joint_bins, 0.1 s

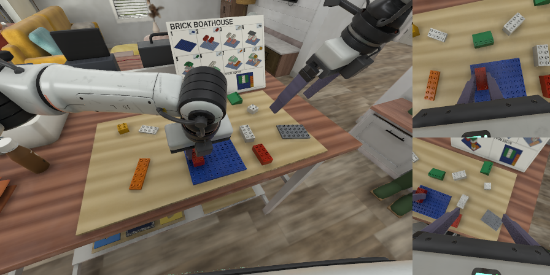R joints 79 57 -48 108 -94 104 21, 487 -276 156, 31 15 -94, 43 -90 0, 128. L joints 95 11 -90 111 -103 97 111, 411 2 40, 33 7 -94, 22 -98 0, 30. Torso joints 364. Base. Camera 148 -6 402, 66 -5 -75, -8 -100 0

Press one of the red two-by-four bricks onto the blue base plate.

128 128 128 128 128 128 128 255 127 128 127 127 127 127 127 0 128 128 128 128
